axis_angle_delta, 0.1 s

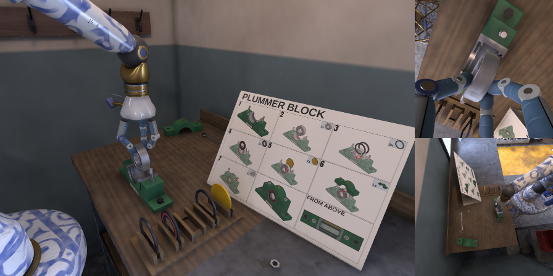R 432 -1 985, -4 1 -100, 95 -31 -4, 15, tips 0 -25 146, 6 9 143, -7 9 142. Base. Camera 51 -475 1292, 75 50 -43, 56 -83 1

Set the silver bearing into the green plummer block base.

position: -0.1 0.1 -1.5; rotation: 0.31 0.95 -0.01 1.8; gripper: 0.0; thumb: 0.0 1.7 -0.7; index: -0.8 -0.9 -0.6; middle: 0.8 -0.9 -0.6
